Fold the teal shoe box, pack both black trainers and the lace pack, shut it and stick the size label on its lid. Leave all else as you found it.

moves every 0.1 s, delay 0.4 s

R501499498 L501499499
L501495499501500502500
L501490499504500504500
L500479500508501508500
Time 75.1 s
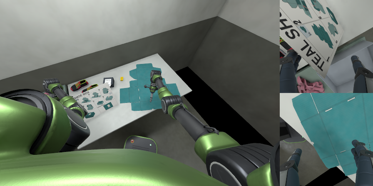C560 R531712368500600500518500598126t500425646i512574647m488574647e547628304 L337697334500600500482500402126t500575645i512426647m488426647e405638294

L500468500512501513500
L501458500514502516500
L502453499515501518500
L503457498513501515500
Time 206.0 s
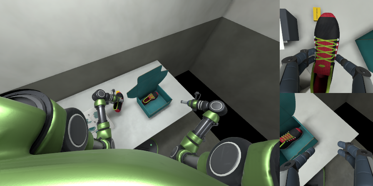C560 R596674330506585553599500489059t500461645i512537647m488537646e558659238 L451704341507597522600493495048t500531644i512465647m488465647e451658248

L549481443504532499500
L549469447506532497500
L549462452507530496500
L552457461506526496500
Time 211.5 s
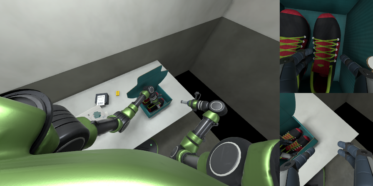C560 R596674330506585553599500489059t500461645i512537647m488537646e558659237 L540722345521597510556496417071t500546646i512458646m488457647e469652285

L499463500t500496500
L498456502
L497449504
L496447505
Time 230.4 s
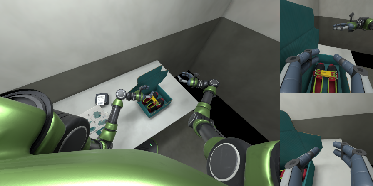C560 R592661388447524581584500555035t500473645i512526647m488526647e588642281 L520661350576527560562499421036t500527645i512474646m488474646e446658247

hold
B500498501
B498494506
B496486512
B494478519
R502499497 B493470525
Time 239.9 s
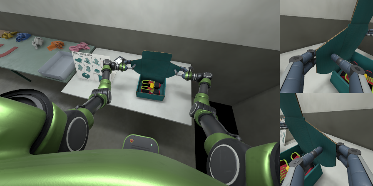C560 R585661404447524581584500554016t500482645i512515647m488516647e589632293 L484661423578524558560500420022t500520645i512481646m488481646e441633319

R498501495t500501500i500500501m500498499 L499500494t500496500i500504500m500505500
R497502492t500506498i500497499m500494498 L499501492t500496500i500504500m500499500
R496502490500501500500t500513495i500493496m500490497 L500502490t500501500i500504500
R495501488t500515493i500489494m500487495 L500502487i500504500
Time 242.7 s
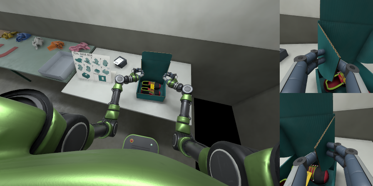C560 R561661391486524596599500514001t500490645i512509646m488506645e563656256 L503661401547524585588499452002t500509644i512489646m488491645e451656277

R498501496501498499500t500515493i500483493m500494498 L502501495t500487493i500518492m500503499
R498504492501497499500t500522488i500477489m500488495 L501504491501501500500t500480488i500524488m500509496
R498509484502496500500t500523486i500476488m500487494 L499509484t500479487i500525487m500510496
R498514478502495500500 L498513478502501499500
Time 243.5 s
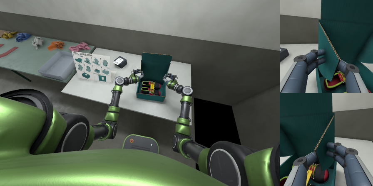C560 R561663388485522596599500515000t500491645i512509646m488506645e563657254 L502663398546523586588500453000t500508644i512489646m488492645e451657274

R494530478502498500500 L498530477
R495532480502498500500 L498531479502502499500
R497533483502498500500 L498533482502502500500i500524488
R499534485502498500500 L497534484502502499500
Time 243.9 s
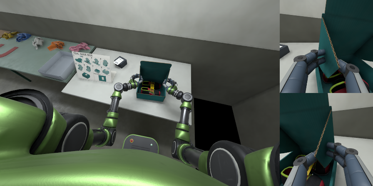C560 R560670379483519597598500517000t500491644i512509645m488506645e561658247 L500669390546519587588500453000t500508643i512490645m488492645e450658265

R500534488502498500500 L497534488502502499500
R501532490502498500500 L496533490
R501527493 L497530493501501500500i500522490
R501519496501499500500 L498526495
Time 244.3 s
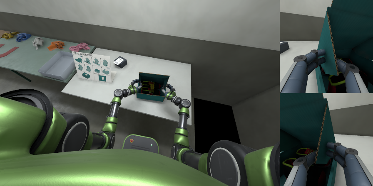C560 R560680373483515597598500517000t500491644i512508645m488506645e559659241 L499679384547514587588500453000t500507643i512490645m488492645e449659259

R500511498 L500519497
Ri500480490 L501513498
L501510499
L501510499i500517493m500515492
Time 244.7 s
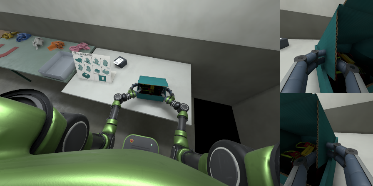C560 R560690369482512598598500518000t500491644i512507644m488506645e559659240 L497689380547511587588499452000t500507643i512492644m488491645e449659257

hold
hold
hold
hold
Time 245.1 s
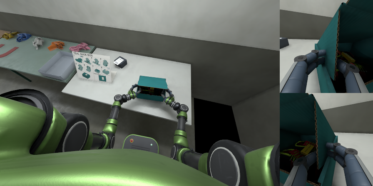C559 R560692369482510598598500518000t500491644i512507644m488506645e559659242 L497691381547510587588500452000t500507643i512492644m488492645e449659259

Rt500513494i500489496m500493497
R499500499t500501500i500499500m500499500
Rt500499500i500501500m500501500
Rt500498500i500503500m500503500
Rt500497499i500503499m500504499
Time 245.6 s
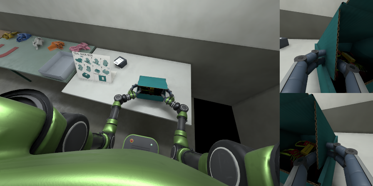C559 R560692369482510598598500518000t500491644i512507644m488506645e559659242 L497691380548510587588500452000t500507643i512492644m488492645e449659259

R500501499t500493500i500507500m500510500
R500500496t500484500i500519501m500521500
R501499492499499500500t500479501i500527501m500530500
R501496483i500520502m500529500
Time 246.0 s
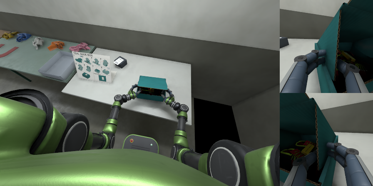C560 R560691369481511598598500519003t500489645i512509645m488508646e559659241 L497691380548510587588500452000t500507643i512492644m488492645e449659258

R502493474499498500500i500510501m500511500
R503490466499498499500t500496500i500501501m500500501
R504488462499497498500m500495501
R507485464498496493500i500499500m500496501
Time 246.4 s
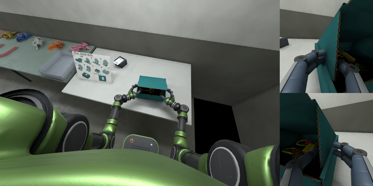C560 R560691367481512597598500519041t500472645i512529646m488530646e559659240 L497691380548510587588500452000t500507643i512492644m488492645e449659258

R511481469496494488500
R518476477495491479500
R523471484494489472500
R524468493496488467500
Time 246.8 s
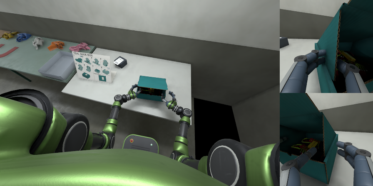C560 R561688356478514597598499522052t500466645i512534647m488535646e555659232 L497691380548510587588500452000t500507643i512492644m488492645e449659258

R522464502499489465500
R518461515504490465500
R513458525509491465500
R509456532513491466500
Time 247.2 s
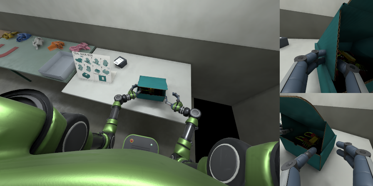C559 R567680347473525593591476533051t500465645i512533646m488534647e552658228 L497691380548510587588500452000t500507643i512492644m488492645e449659259

R504454533515491466500
R496451531515490468500
R487447527514489469500
R474445522513488472500
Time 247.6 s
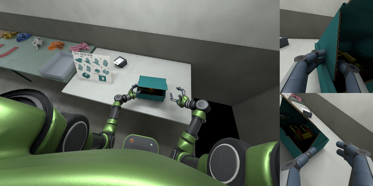C560 R573667352474531591569440540051t500465645i512533646m488534647e556659235 L497691380548510587588500452000t500507643i512492644m488492645e449659258

R462446518512488475500
R448457513511491480500
R438469509510495484500
R432484505509498488500
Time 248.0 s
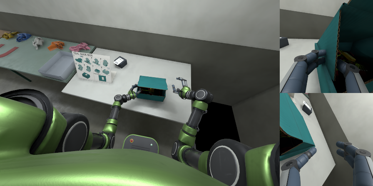C560 R571649363474525593536413533051t500465645i512533646m488534647e561658245 L497691380548510587588500452000t500507643i512492644m488492645e449659258

R432494501508500490500
R438504497506501494500
R447512494504501496500
R456518491
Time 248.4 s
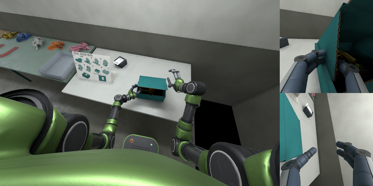C560 R553635367470520593510403524051t500465645i512533646m488534647e561658251 L497691380548510587588500452000t500507643i512492644m488492645e449659258

R461522489
R467523488499499500500
R473524487497499501500
R482524487494499501500
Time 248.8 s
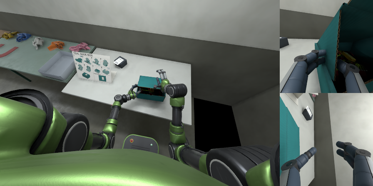C560 R533636367472516595503402517051t500465645i512533646m488534647e557658247 L497691380548510587588500452000t500508643i512492644m488492645e449659258

R489526487490500502500
R494527490488500502500
R498528493485500503500
R500528497484500503500t500497500
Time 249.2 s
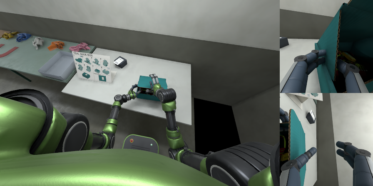C560 R522644362472517594503402519051t500466645i512533646m488534647e557659241 L497692380548510587588500452000t500508643i512492644m488492645e449659258

R501527501483500503500t500496501
R502527505485500502500
R502527508487500502500t500495501
R503527511489500502500
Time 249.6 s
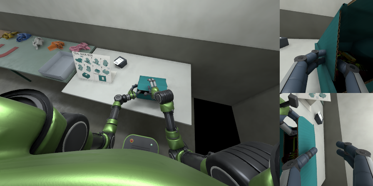C559 R519653359471530591505406533049t500468645i512533646m488534647e557659240 L497692380548510587588500452000t500507643i512492644m488492645e449659259

R503526515490500502500t500491501
R504523518492500501500t500490501
R504520521494500501500t500489501
R505516522t500490501
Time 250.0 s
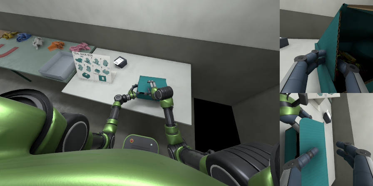C559 R520662360471544585507413548046t500471645i512533646m488534647e556658245 L497692380548510587588500452000t500507643i512492644m488492645e449659259

R505512523
R504509521
R504505518500500500500t500499500
R502502510t500502500
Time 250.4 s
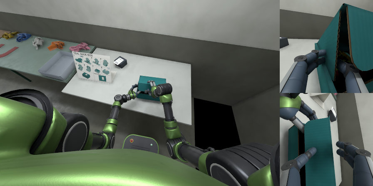C559 R520670366470551580509418556053t500464645i512533646m488534647e555658252 L497692380548510587588500452000t500507643i512492644m488492645e449659259

R501500502499500500500t500503500
R500498493498500500500t500504500
R499497488497500500500t500505500 L501505499
R499497488497500501500t500506500 L501502499
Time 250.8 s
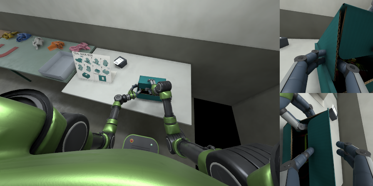C560 R521673372469552579509418557058t500459646i512533646m488534647e554657257 L497692380548510587588500452000t500508643i512492644m488492645e449659258

R499497491t500506500 L501498499
R500497495t500506500
R500497498500500500500t500505499 L501498499
Rt500504499
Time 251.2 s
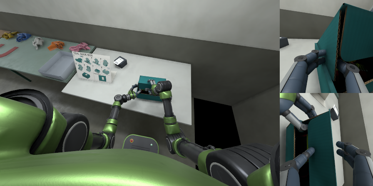C560 R521673369469555578509420560056t500460646i512533646m488534647e554657257 L497691380548510587588500452000t500508643i512492644m488492645e449659258

Rt500504499
hold
Lt500484491i500513495m500510495
Rt500502500 Lt500495498i500505499m500504499
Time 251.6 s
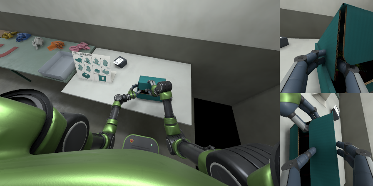C560 R521672367469556577509421561052t500465646i512533646m488534647e554657255 L497691380548511587588500452000t500507643i512492644m488492645e449659257

Lt500501500i500499500m500499500
Lt500502500i500498500m500498500
R501500500500500500500 Lt500503500i500497500m500497500
Rt500501500 L500500499t500504500i500496500m500496500
L499499498t500510501i500489502m500490501
R500500499499500500500 L497497492t500510501m500488501
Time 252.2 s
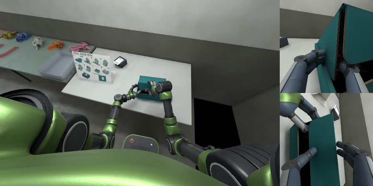C560 R521672367469556577509421561050t500466645i512533646m488534647e554657255 L497691380548512587588500452002t500509644i512491644m488491645e449659257

L494496486500501500500i500493502m500491501
L491494477t500504501m500497501
R501501499t500500501 L488491471499502501500
R501505499499501500500t500499501 L486490465i500499500
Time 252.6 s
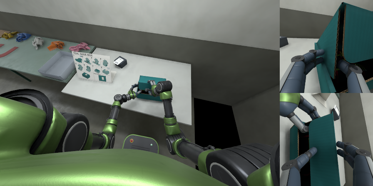C560 R521672367469556577509422561050t500466645i512533646m488534647e554657256 L497691379548512587587500452015t500516644i512484645m488484646e449659257

R500510498 L484488466499501501500
R500515498497500501500t500499500m500499500 L477485471496499502500
R500518498497500501500t500499500 L470479479493497504500
R500520498496500501500 L460473490488495506500
